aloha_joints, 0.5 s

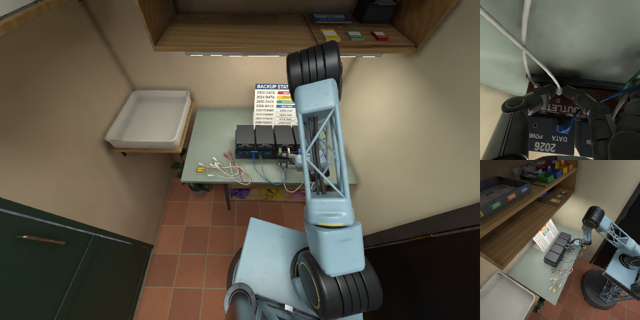R joints -26 53 -27 136 -20 -57 -70, 663 42 45, 71 15 -69, -27 96 -6, 10, tips 0 -19 176, 30 124 157, 0 14 177, -30 126 156. Torso joints 598. Base. Camera 7 223 897, 53 16 -83, 28 -96 0
[-0.455, 0.929, -0.476, 2.380, -0.356, -0.996, -1.217, 0.06, 0.000, -0.019, 0.176, 0.030, 0.124, 0.157, 0.000, 0.014, 0.177, -0.030, 0.126, 0.156, 0.598, 0.000, 0.000, 0.000]

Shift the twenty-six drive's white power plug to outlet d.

[-0.460, 0.913, -0.480, 2.400, -0.348, -0.990, -1.214, 0.17, 0.000, -0.023, 0.176, 0.030, 0.124, 0.157, 0.000, 0.026, 0.178, -0.030, 0.123, 0.158, 0.598, 0.000, 0.000, 0.000]
